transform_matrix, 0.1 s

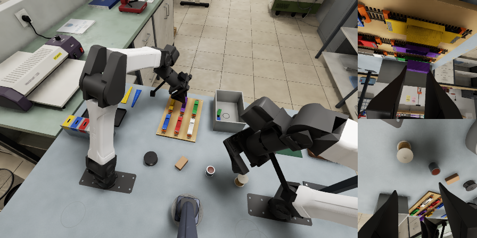R 139 -155 133, 19 29 -94, -65 76 10, 75. L 451 77 61, 0 -70 -72, 100 -4 3, 37. Camera -87 12 636, 59 10 -80, 16 -99 0
right matrix: -0.738 -0.648 0.191 0.139 -0.589 0.756 0.287 -0.155 -0.330 0.099 -0.939 0.133; gripper: 0.075
left matrix: 0.053 0.999 -0.004 0.451 0.714 -0.041 -0.699 0.077 -0.698 0.034 -0.715 0.061; gripper: 0.037

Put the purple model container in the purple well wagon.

right matrix: -0.738 -0.647 0.191 0.139 -0.588 0.756 0.287 -0.155 -0.330 0.099 -0.939 0.133
left matrix: 0.057 0.998 -0.015 0.449 0.712 -0.051 -0.700 0.077 -0.700 0.029 -0.714 0.056; gripper: 0.034
